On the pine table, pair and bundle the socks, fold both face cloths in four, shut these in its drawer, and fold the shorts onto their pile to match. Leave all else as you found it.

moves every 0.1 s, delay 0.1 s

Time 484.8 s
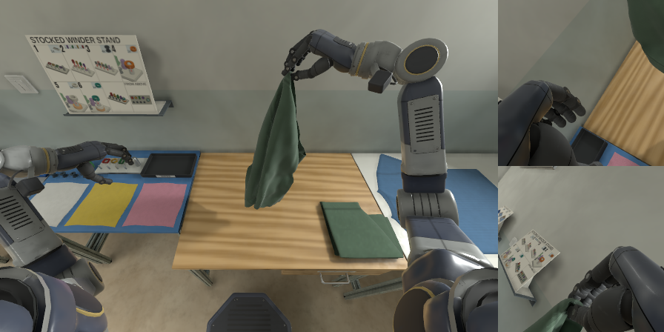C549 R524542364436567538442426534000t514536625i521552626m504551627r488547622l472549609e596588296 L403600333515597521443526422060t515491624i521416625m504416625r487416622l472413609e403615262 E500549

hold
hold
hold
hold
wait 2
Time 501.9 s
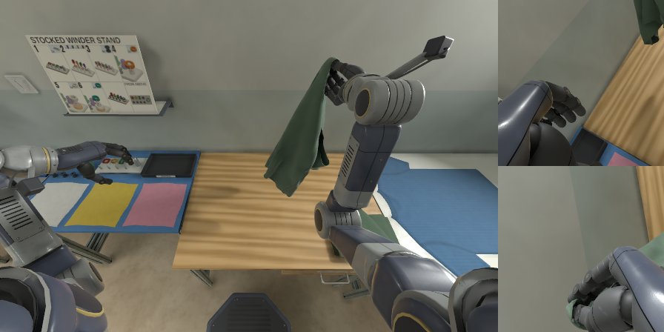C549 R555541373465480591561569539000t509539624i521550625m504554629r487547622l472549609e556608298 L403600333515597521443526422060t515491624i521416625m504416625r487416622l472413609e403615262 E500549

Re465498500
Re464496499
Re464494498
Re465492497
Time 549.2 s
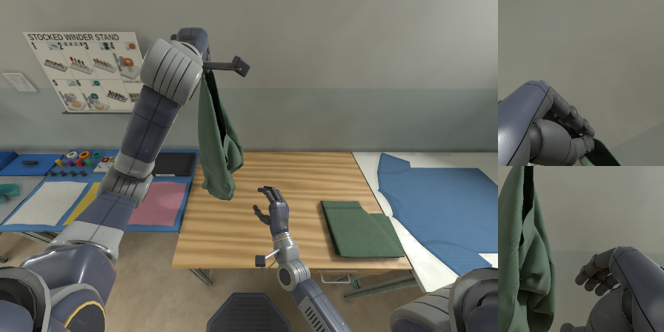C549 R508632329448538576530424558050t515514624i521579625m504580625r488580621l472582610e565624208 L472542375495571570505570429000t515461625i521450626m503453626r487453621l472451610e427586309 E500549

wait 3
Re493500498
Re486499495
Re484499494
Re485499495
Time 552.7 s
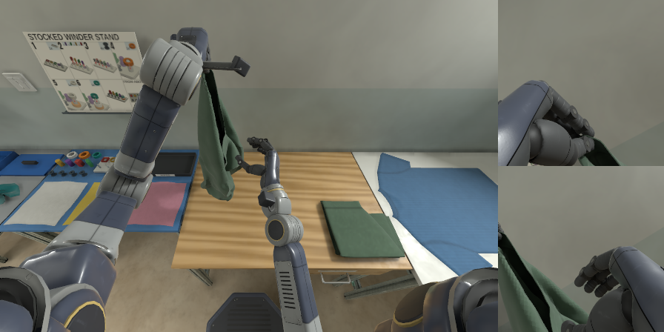C549 R498587343427509568559458569044t515517624i521577626m504577625r488578621l472579610e527625218 L472542374495571570505570429000t515461625i521450626m503453626r487453621l472451610e428585309 E500549

hold
hold
hold
hold
hold
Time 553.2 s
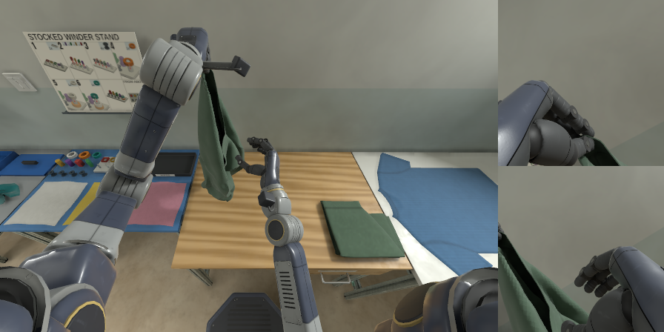C549 R498587343427509568559458569044t515517624i521577626m504577625r488578621l472579610e527625218 L472542374495571570505570429000t515461625i521450626m503453626r487453621l472451610e428585309 E500549

hold
hold
hold
hold
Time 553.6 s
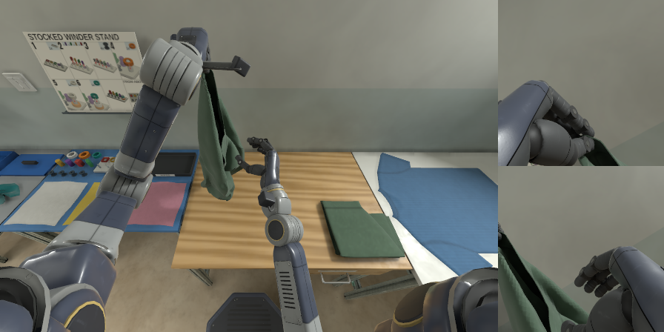C549 R498587343427509568559458569044t515517624i521577626m504577625r488578621l472579610e527625218 L472542374495571570505570429000t515461625i521450626m503453626r487453621l472451610e428585309 E500549

hold
hold
hold
hold
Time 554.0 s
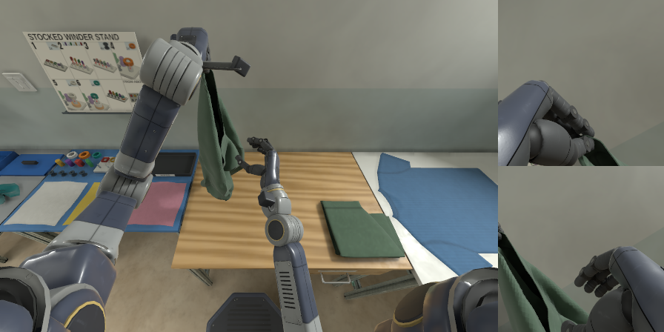C549 R498587343427509568559458569044t515517624i521577626m504577625r488578621l472579610e527625218 L472542374495571570505570429000t515461625i521450626m503453626r487453621l472451610e428585309 E500549

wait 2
Re507503503
hold
Re507504503
R500500500500500501500
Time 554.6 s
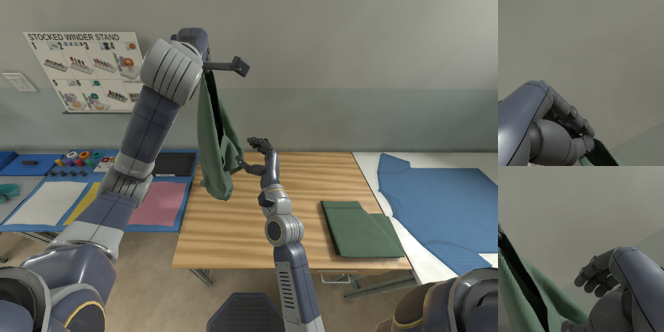C549 R498588343427509568559458569044t515517624i521577626m504577625r488578621l472579610e529625219 L472542374495571570505570429000t515461625i521450626m503453626r487453621l472451610e428586309 E500549

R498498502499501502500
R495498507498502502500
R490497511497503503500
R488496514496503504500
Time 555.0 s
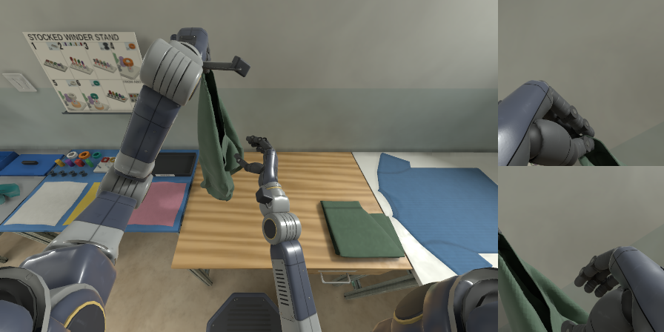C549 R496587345428509568560460569044t515517624i521577626m504577625r488578621l472579610e525625220 L472542374495571570505570429000t515461625i521450626m503453626r487453621l472451610e427586309 E500549

R488495515496503504500
R489495515496504505500
R489494515496504505500
R489494515496503504500
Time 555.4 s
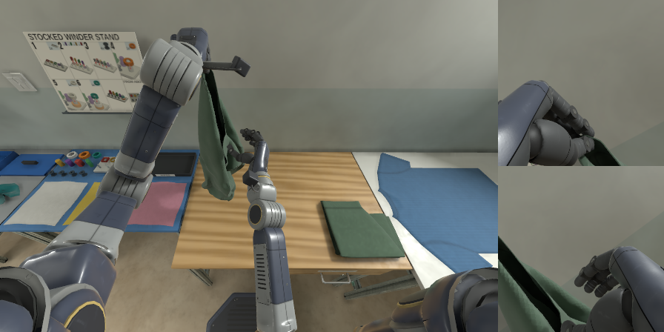C549 R491585352431508572567469568044t515517624i521577626m504577625r488578621l472579610e509617224 L472542374495571570505570429000t515461625i521450626m503453626r487453621l472451610e428586309 E500549

R489495514496503504500
R491496511497503504500
R494497507498502503500
R498498503
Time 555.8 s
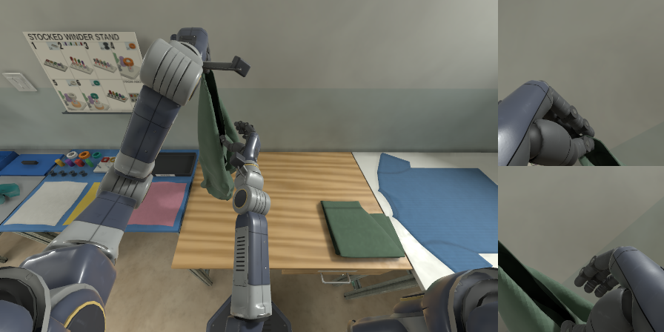C549 R486583359434509574571477566044t515517624i521577626m504577625r488578621l472579610e497606228 L472542374495571570505570429000t515461625i521450626m503453626r487453621l472451610e428586309 E500549

hold
hold
hold
hold
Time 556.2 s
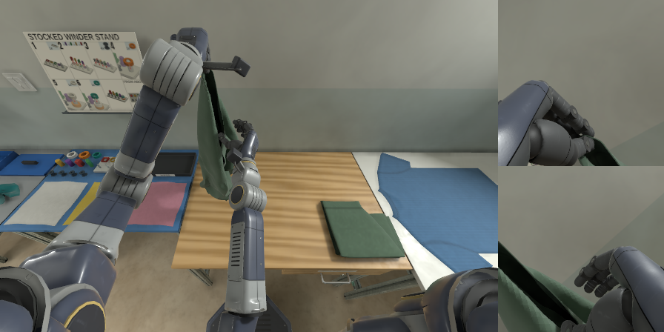C549 R485583360434509575572478566044t515517624i521577626m504577625r488578621l472579610e495604229 L472542374495571570505570429000t515461625i521450626m503453626r487453621l472451610e428586309 E500549

hold
hold
hold
hold
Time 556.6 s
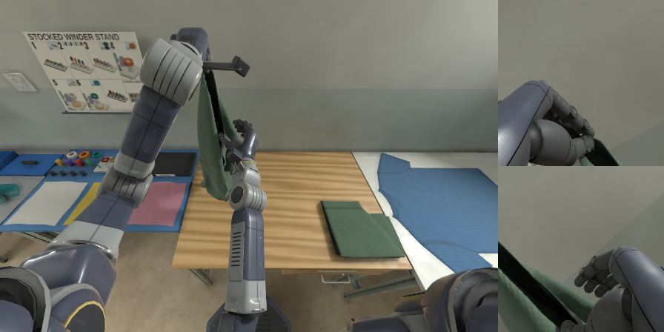C549 R485583360434509575572478566044t515517624i521577626m504577625r488578621l472579610e495604229 L472542374495571570505570429000t515461625i521450626m503453626r487453621l472451610e428586309 E500549

hold
R501499499
hold
hold
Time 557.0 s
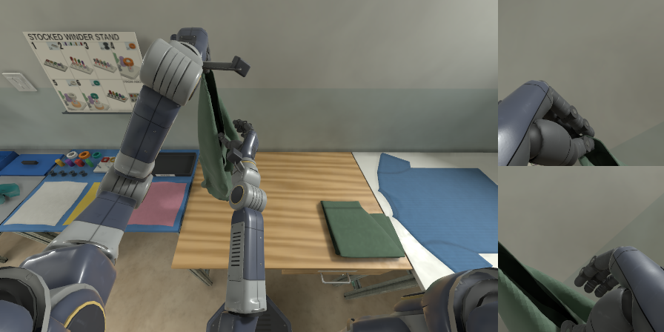C549 R485583360434509575572478566044t515517624i521577626m504577625r488578621l472579610e495604229 L472542374495571570505570429000t515461625i521450626m503453626r487453621l472451610e428586309 E500549

hold
hold
hold
hold
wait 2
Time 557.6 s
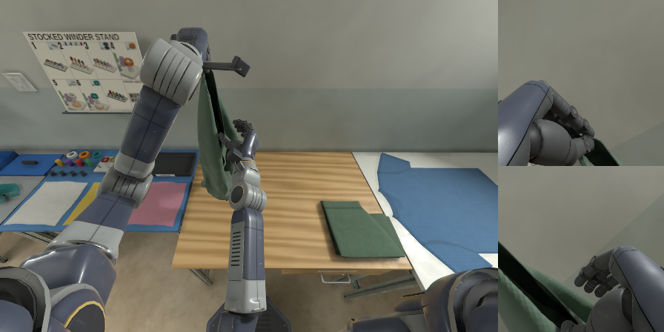C549 R485583360434509575572478566044t515517624i521577626m504577625r488578621l472579610e495604229 L472542374495571570505570429000t515461625i521450626m503453626r487453621l472451610e428586309 E500549

hold
hold
hold
hold
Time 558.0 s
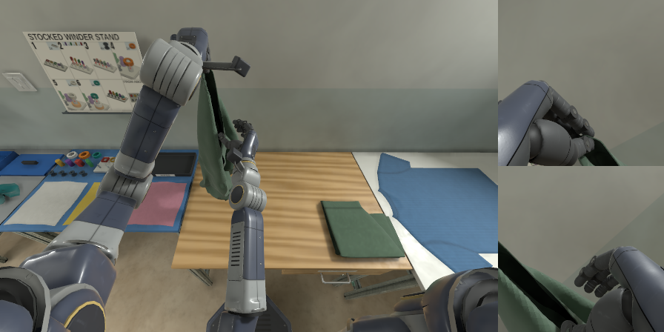C549 R485583360434509575572478566044t515517624i521577626m504577625r488578621l472579610e495604229 L472542374495571570505570429000t515461625i521450626m503453626r487453621l472451610e428586309 E500549

hold
hold
hold
hold
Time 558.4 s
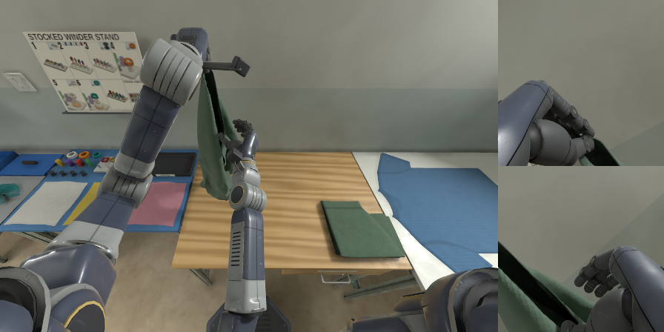C549 R485583360434509575572478566044t515517624i521577626m504577625r488578621l472579610e495604229 L472542374495571570505570429000t515461625i521450626m503453626r487453621l472451610e428586309 E500549

hold
hold
hold
hold
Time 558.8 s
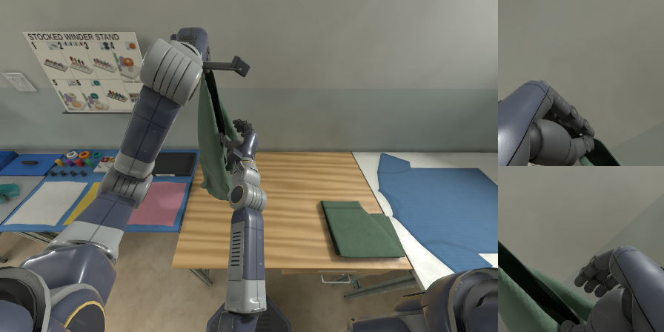C549 R485583360434509575572478566044t515517624i521577626m504577625r488578621l472579610e495604229 L472542374495571570505570429000t515461625i521450626m503453626r487453621l472451610e428586309 E500549

hold
hold
hold
hold
hold
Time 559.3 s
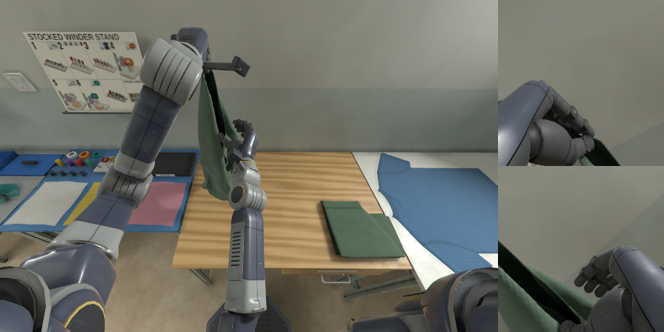C549 R485583360434509575572478566044t515517624i521577626m504577625r488578621l472579610e495604229 L472542374495571570505570429000t515461625i521450626m503453626r487453621l472451610e428586309 E500549

hold
hold
hold
hold
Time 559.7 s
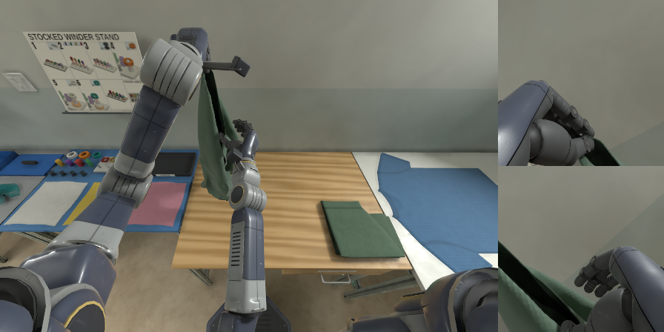C549 R485583360434509575572478566044t515517624i521577626m504577625r488578621l472579610e495604229 L472542374495571570505570429000t515461625i521450626m503453626r487453621l472451610e428586309 E500549

hold
hold
hold
R501499499 L502499497
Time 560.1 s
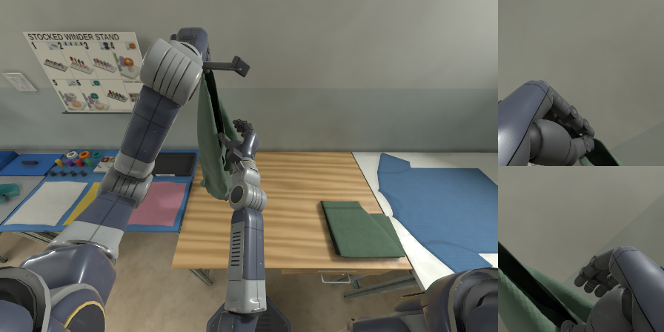C549 R485583360434509575572478566044t515517624i521577626m504577625r488578621l472579610e495604229 L472542374495571570505570429000t515461625i521450626m503453626r487453621l472451610e428586309 E500549

R501499500 L502499495
R501499501 L502498495
R501500501 L501498495
R501500501 L502498495
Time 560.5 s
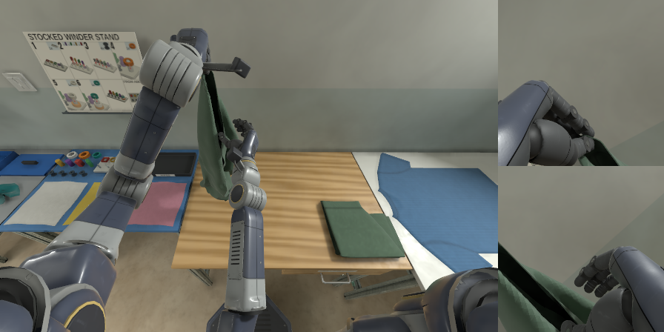C549 R485583361434509575572478566044t515517624i521577626m504577625r488578621l472579610e495604230 L472542373495571570505570429000t515461625i521450626m503453626r487453621l472451610e428586309 E500549

R501499501 L502499495
R500499501 L502499494
R501499501 L502499494
R501499502 L501498495
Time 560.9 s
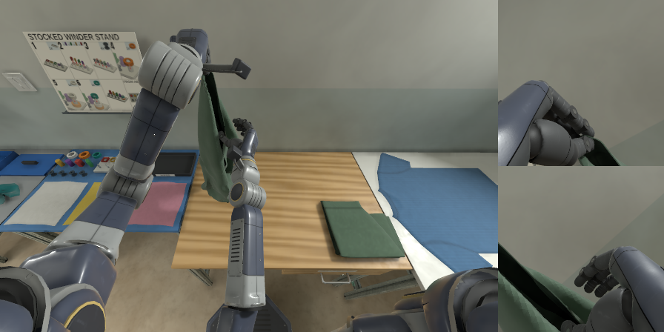C549 R485583362434509575572478566044t515517624i521577626m504577625r488578621l472579610e494604231 L472542372495571570505570429000t515461625i521450626m503453626r487453621l472451610e428586309 E500549

R501499502 L502498495
R501499501 L502498495
R501499501 L502498494
R501499501 L502499494
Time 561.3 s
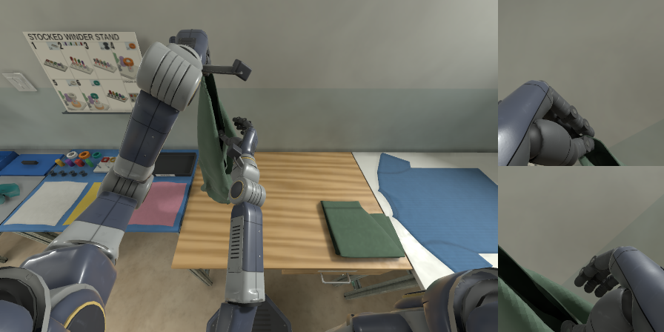C549 R485583363434509575572478566044t515517624i521577626m504577625r488578621l472579610e494604232 L472542370495571570505570429000t515461625i521450626m503453626r487453621l472451610e428586309 E500549

R501499501 L502499495
R501499501 L502499495
L501498496
R501499499 L501498497
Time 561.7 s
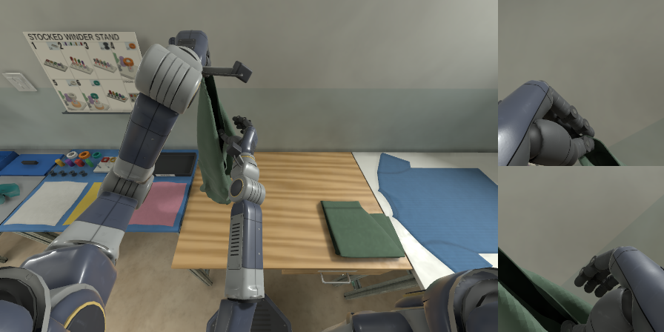C549 R484583365434509575572478566044t515517624i521577626m504577625r488578621l472579610e494604234 L472542369495571570505570429000t515461625i521450626m503453626r487453621l472451610e428586309 E500549

R501499499
hold
hold
hold
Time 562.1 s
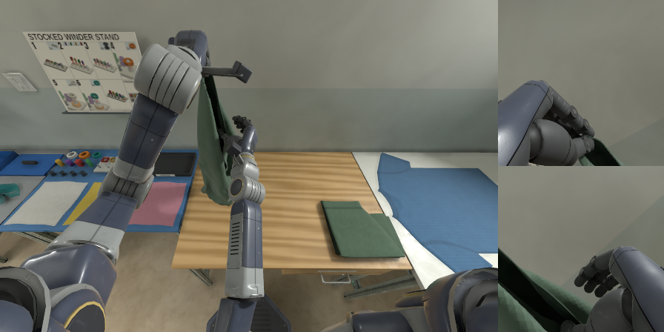C549 R484583365434509575572478566044t515517624i521577626m504577625r488578621l472579610e494604234 L472542368495571570505570429000t515461625i521450626m503453626r487453621l472451610e428586309 E500549

hold
L502499497
L503499497
hold
hold
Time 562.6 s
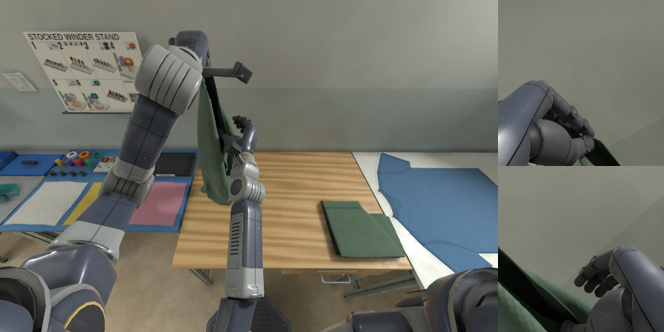C549 R484583365434509575572478566044t515517624i521577626m504577625r488578621l472579610e494604234 L473542368495571570505570429000t515461625i521450626m503453626r487453621l472451610e429586309 E500549

hold
hold
L501498498
hold
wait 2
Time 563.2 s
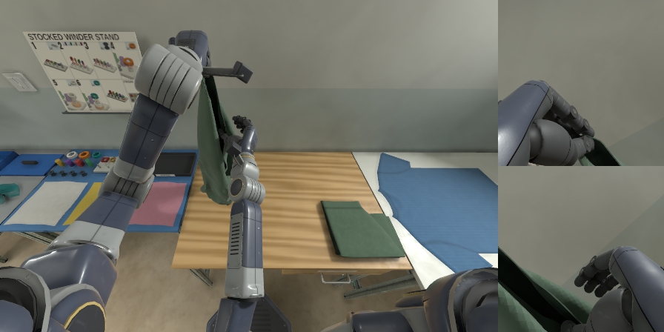C549 R484583365434509575572478566044t515517624i521577626m504577625r488578621l472579610e494604234 L473542368495571570505570429000t515461625i521450626m503453626r487453621l472451610e429586309 E500549

hold
hold
hold
hold
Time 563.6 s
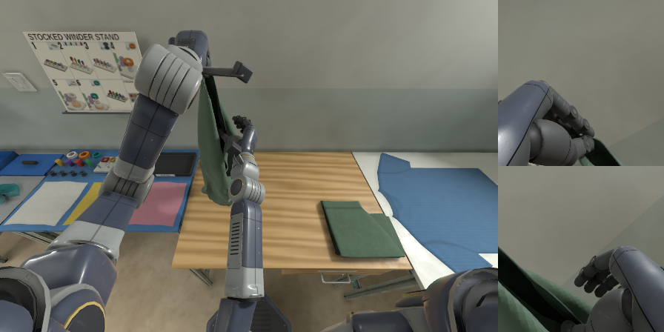C549 R484583365434509575572478566044t515517624i521577626m504577625r488578621l472579610e494604234 L473542368495571570505570429000t515461625i521450626m503453626r487453621l472451610e429586309 E500549

hold
Rt500501500i500497499m500498500r500499500
Rt500504500i500493499m500495500r500495500l500496500
hold
Rt500504500i500496500m500495500r500495500
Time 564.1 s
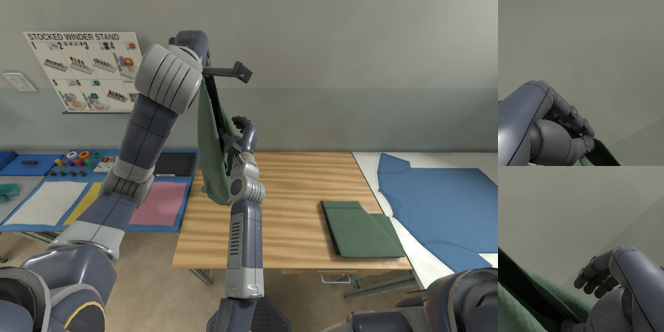C549 R484583365434509575572478566038t515519624i521572625m504574625r488575621l472577610e494604234 L473542368495571570505570429000t515461625i521450626m503453626r487453621l472451610e429586309 E500549

Rt500503500i500496500m500495500r500495500l500496500
Rt500503500i500496500m500495500r500495500l500496500
Rt500503500i500496500m500495500r500495500l500496500
Rt500503500i500496500m500495500r500495500l500495500
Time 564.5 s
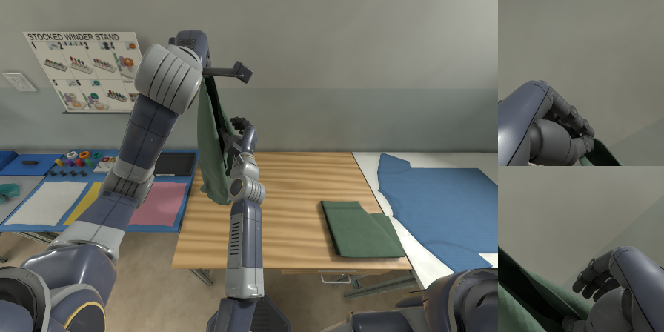C549 R484583365434509575572478566029t516523624i521567625m504568625r488569621l472572610e494604234 L473542368495571570505570429000t515461625i521450626m503453626r487453621l472451610e429586309 E500549

Rt499503500i500496500m500495500r500495500l500495500
Rt499504500i500496500m500495500r500495500l500494500
Rt500504500i500496500m500495500r500495500l501494500
Rt500504500i500496500m500495500r500495500l501494500
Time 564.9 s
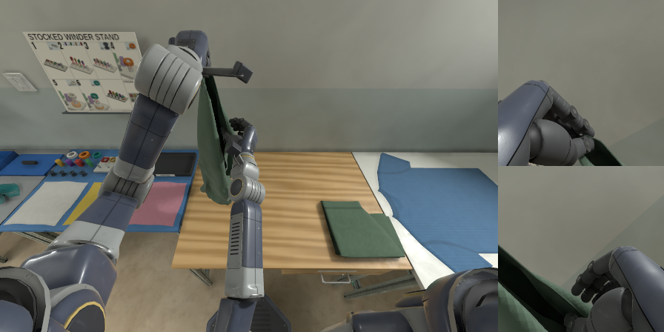C549 R484583365434509575572478566020t515527624i521562625m504561625r488562621l472566610e494604234 L473542368495571570505570429000t515461625i521450626m503453626r487453621l472451610e429586309 E500549

Rt500504500i500496500m500495500r500495500l500494500
Rt500504500i500496500m500495500r500495500l500494500
Rt500504500i500496500m500495500r500495500l500494500
Rt500504500i500496500m500495500r500495500l500494499
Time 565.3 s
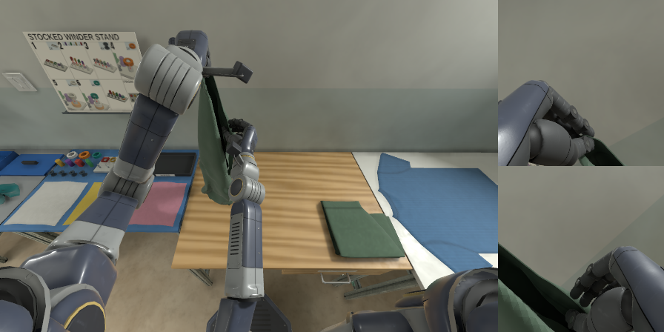C549 R484583365434509575572478566010t515532624i521557625m504555625r488556622l472558610e494604234 L473542368495571570505570429000t515461625i521450626m503453626r487453621l472451610e429586309 E500549

Rt500504500i500495500m500495500r500495500l500494499
Rt500505500i500495500m500495500r500495500l500494500
Rt500505500i500495500m500495500r500495500
Rt500505500i500495499r500496500
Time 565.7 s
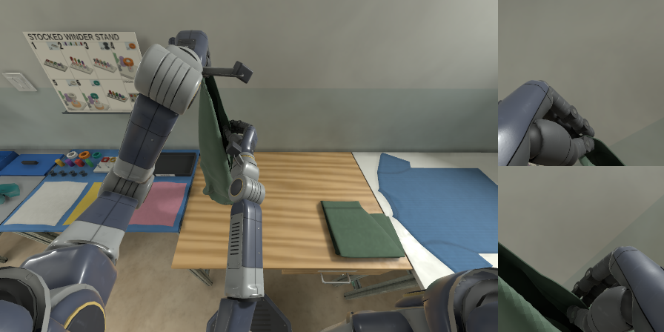C549 R484583365434509575572478566000t515536625i521552626m504549626r488549622l472550610e494604234 L473542368495571570505570429000t515461625i521450626m503453626r487453621l472451610e429586309 E500549

Rt500506500i500495499
hold
Rt501513495i499492497m501495497
Rt503527489i498485494m501492495
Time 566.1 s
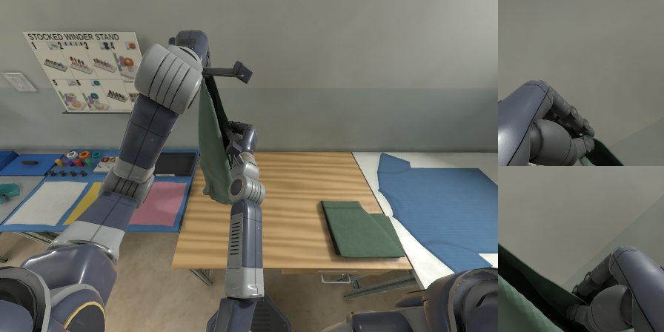C549 R484583365434509575572478566000t515536626i522550626m504549627r488547622l472549610e494604234 L473542368495571570505570429000t515461625i521450626m503453626r487453621l472451610e429586309 E500549

Rt505538480i497479490m501489493
Rt505539480m501489494
hold
Rt505537481
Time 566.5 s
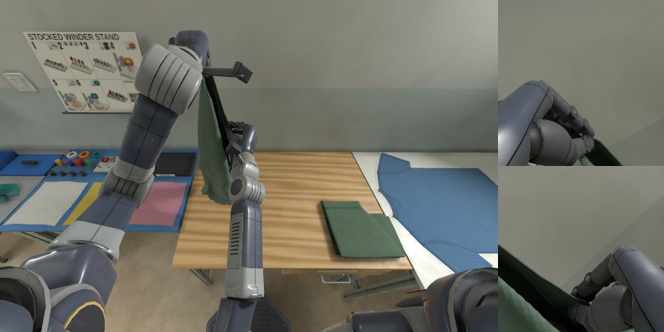C549 R484583365434509575572478566000t514538625i522549625m506548626r488547622l472549610e494604234 L473542368495571570505570429000t515461625i521450626m503453626r487453621l472451610e429586309 E500549

hold
hold
hold
hold
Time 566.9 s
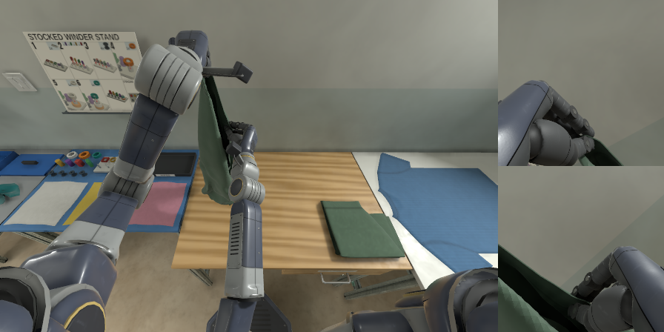C549 R484583365434509575572478566000t514538625i522549625m506548626r488547622l472549610e494604234 L473542368495571570505570429000t515461625i521450626m503453626r487453621l472451610e429586309 E500549

hold
hold
hold
hold
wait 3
